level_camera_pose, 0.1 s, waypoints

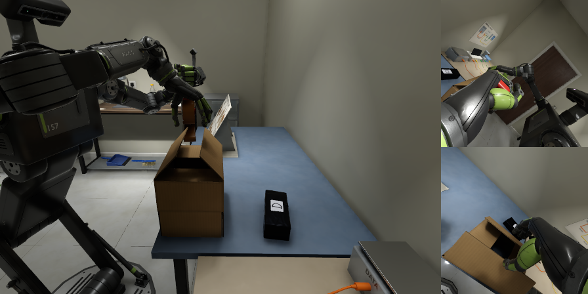R -91 189 686, 0 100 0, 99 0 13, 66, tips 15 6 124, 21 87 125, 4 87 125, -13 88 122, -27 90 109. L -182 59 932, -74 -1 -67, -67 11 73, 0, tips 36 -63 103, 20 -36 73, 5 -35 73, -9 -31 71, -22 -29 69. Base. Camera 498, 0 37 93, 100 0 0
R477547422500600500599500513066t500500500i500500500m500500500r500500500l500500500 L455515483426499433433511573000t500500500i500500500m500500500r500500500l500500500 B500500500

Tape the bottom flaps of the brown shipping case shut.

R477547422500600500599500512066 L454514483426500433433512574000t499487491i500492480m499494478r499490476l500489474 B518502425
